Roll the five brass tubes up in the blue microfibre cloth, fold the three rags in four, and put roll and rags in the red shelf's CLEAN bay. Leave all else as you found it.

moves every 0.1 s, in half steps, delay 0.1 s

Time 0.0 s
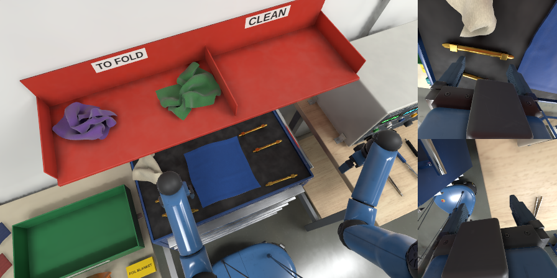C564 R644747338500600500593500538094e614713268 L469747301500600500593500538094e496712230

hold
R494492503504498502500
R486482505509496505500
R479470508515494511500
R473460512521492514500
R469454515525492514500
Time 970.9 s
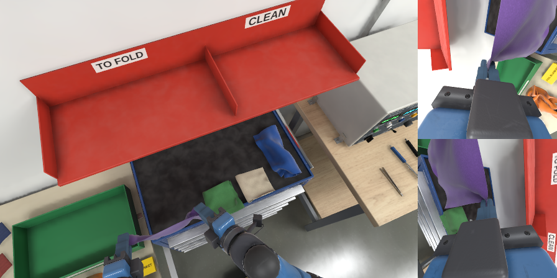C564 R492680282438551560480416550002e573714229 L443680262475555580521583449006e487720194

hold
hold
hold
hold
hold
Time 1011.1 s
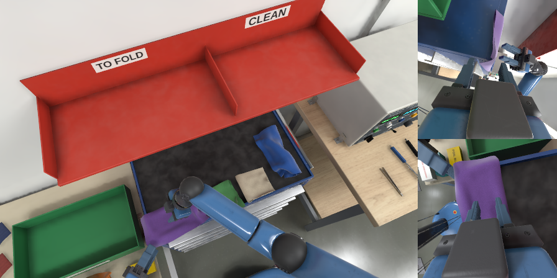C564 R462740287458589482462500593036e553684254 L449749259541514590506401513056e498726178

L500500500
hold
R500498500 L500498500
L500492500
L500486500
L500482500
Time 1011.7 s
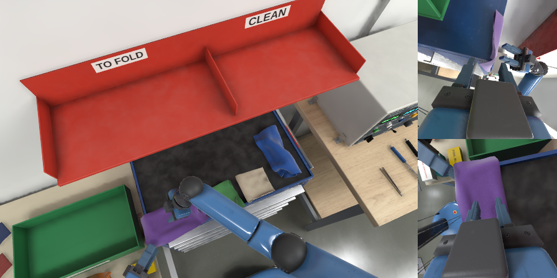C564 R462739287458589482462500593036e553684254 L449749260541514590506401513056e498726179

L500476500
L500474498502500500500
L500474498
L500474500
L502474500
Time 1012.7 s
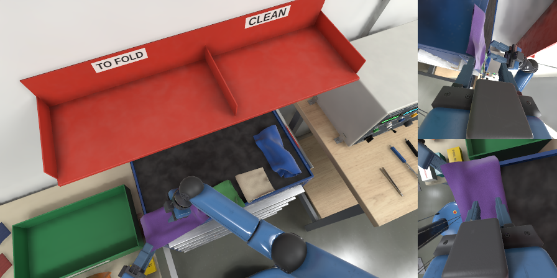C564 R462739287458589482462500593036e553684254 L449738260541514590506401512056e499726178

L500498500
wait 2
L500504500500500500493
L500510500
L500512500
L500512500
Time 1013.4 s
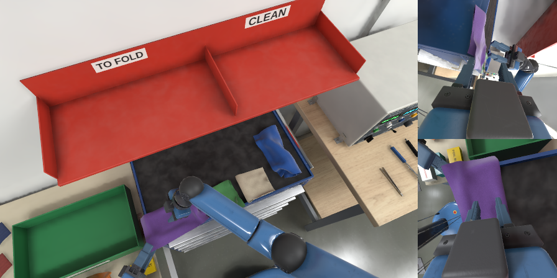C564 R462739287458589482462500593036e553684254 L449739260542513590506401512056e499726178

L500512498
L500512498500500500493
L500512500
L500510500500500502493
L500508500
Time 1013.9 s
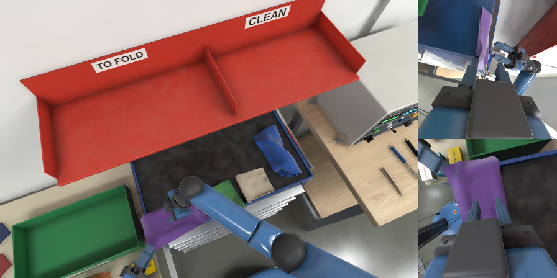C564 R462739287458589482462500593036e553684254 L448742259542513590506401512042e498726178

L500506500500500500493
hold
L500500500500500500493
hold
L500500500500500500493
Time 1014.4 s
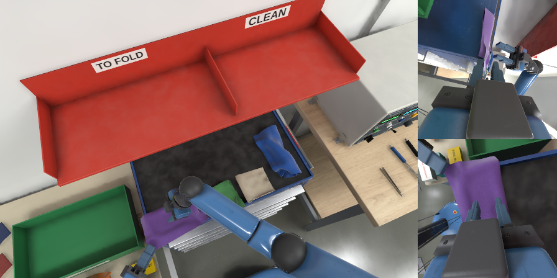C564 R462739287458589482462500593036e553684254 L448744260542513590506401512020e498726178

hold
L502498500500500500495
hold
L500500498500500500497
hold
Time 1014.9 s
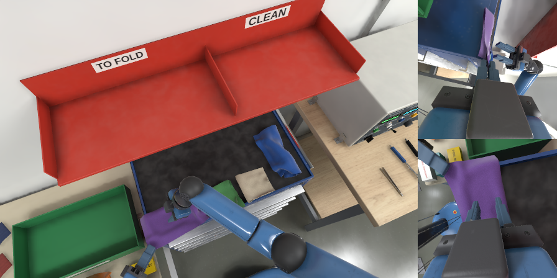C564 R462740287458589482462500593036e553684254 L449744260542513590506401512007e498726178

L500498500500500500497
hold
hold
L500494500
L498486502
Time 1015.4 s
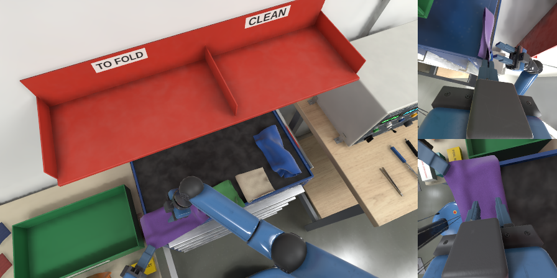C564 R462740287458589482462500593036e553684254 L448744260542513590506401512002e498726178

L496480504
L495476507
L493478511
L491480515
L489486517
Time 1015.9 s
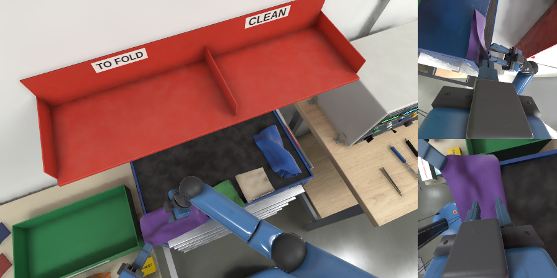C564 R462739287458589482462500593036e553684254 L447738262542513590506401512002e497726179

L490490519
L491500517
L491510513
L493518507
L496520500
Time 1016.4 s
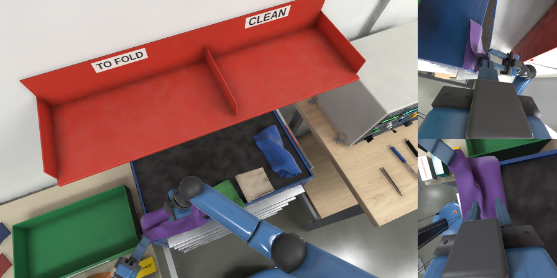C564 R462739287458589482462500593036e553684254 L444738266542513590506401512002e493725181

L500516496498498500500
L500512496
hold
L502502498
hold
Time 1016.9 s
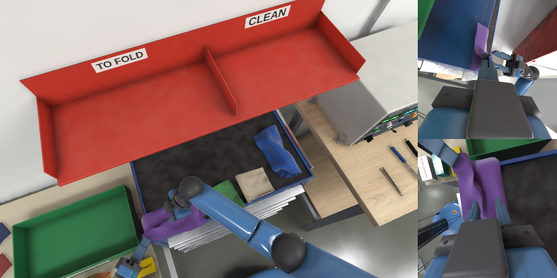C564 R462739287458589482462500593036e553684254 L444742266541514590506401513002e493724182

hold
R504498498507500505503 L500498500
R507496493513502509500
R511496489517502513500
R513494489522502516500
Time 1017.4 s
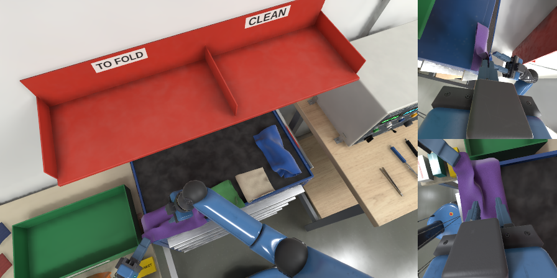C564 R463739286454588489463493593036e556691251 L444742265541514590506401513002e493724181

R515494487524504518495
R515492487526504518500
R519492486527504516500
R522492482527506514505
R524492482527508512500
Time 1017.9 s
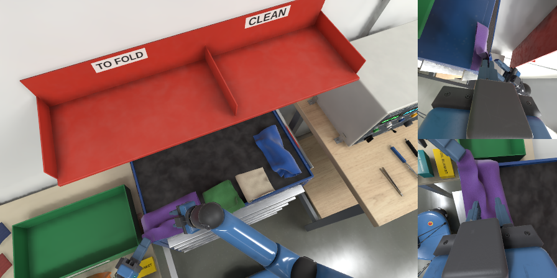C564 R468737282441580511470465589034e569708240 L444742265541514590506401513002e493724181

R526490482527510510500
R528492481527510508500
R529494483527508506500
R529496485529508505500
R529498487528510503500
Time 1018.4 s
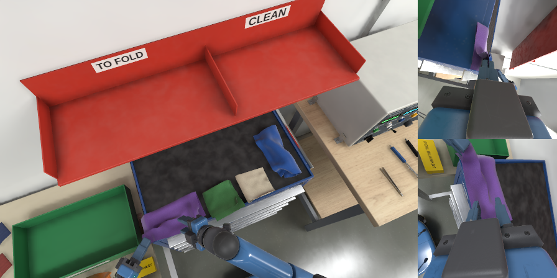C564 R475735278437569536480441578034e581719228 L444742265541514590506401513002e493724181

R527500488526508502500
R527502490526506502500
R528506494526506502500
R526508496526506500500 L500500500
R524512496526504498500
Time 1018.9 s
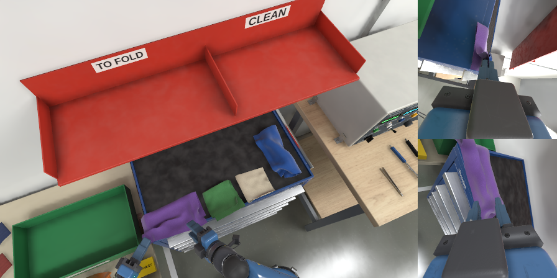C564 R483735275439555556487422562034e592724220 L444742265541514590506401513002e493724181

R524514498526504498500
R524516500526504496500
R522518504526502494500
R521524506527500492500
R521524506525500492500
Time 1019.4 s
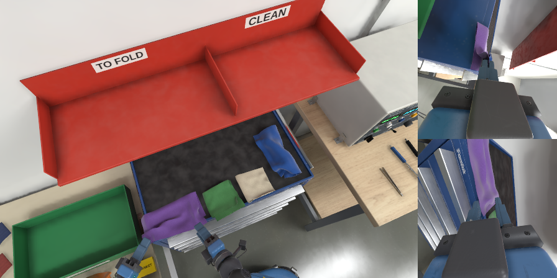C564 R490740275442542570484410541034e600727216 L444742265541514590506401513002e493724181

R517522507522500494500
R513516507516500495500
R506508503
R502502502
hold
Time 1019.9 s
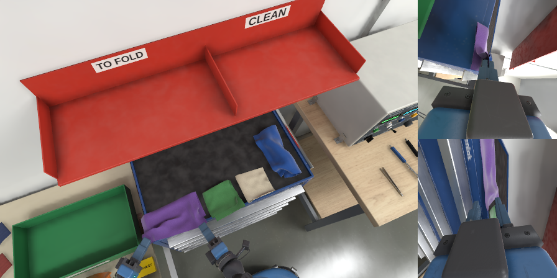C564 R493744277444534576480406527034e604728215 L444742265541514590506401513002e493724181

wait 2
R498500502
R495500507
R493498509
R493498511
R495500510
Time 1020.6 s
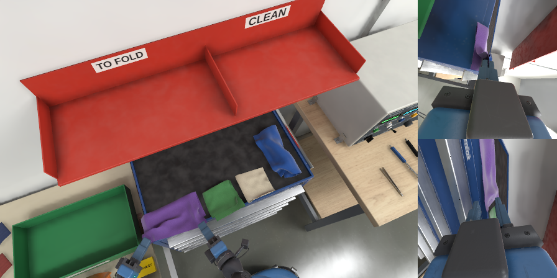C564 R492744278444534576480406528034e602728215 L444742265541514590506401513002e493724181

R497500508502500500500
R497500506
R496498504
R498498502
hold
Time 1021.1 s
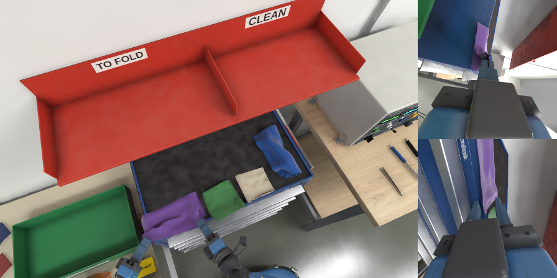C564 R491744280444534576479406527034e601727216 L444742265541514590506401513002e493724181

hold
R502496500
R502490500498500500500
R500486500
R500484498
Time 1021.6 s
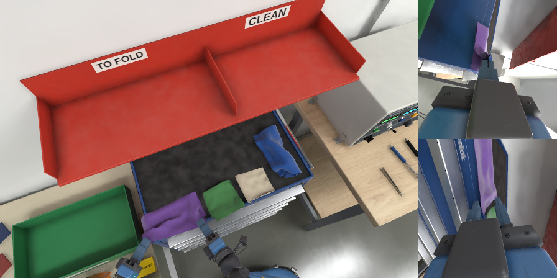C564 R491743280444534576480406528034e601727216 L444742265541514590506401513002e493724181

R500482498
R500482502
R497488508
R495494512
R495498514
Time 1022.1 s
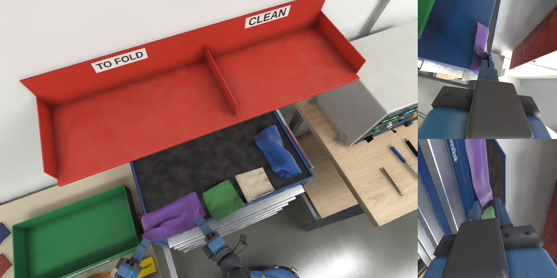C564 R490739281444534575480406528034e600727216 L444742265541514590506401513002e493724181

R495500516500502500500
R497500512
R497500508
hold
R500498502
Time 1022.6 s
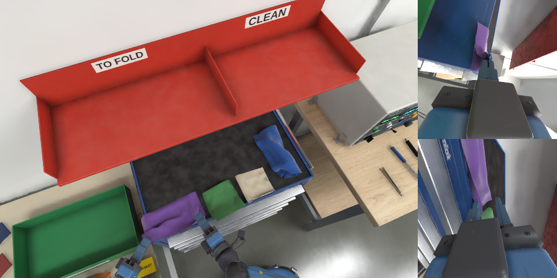C564 R489739285445534576480406528034e598726217 L444742265541514590506401513002e493724181

hold
hold
L500492504
L499484510
L499476516
L500472518
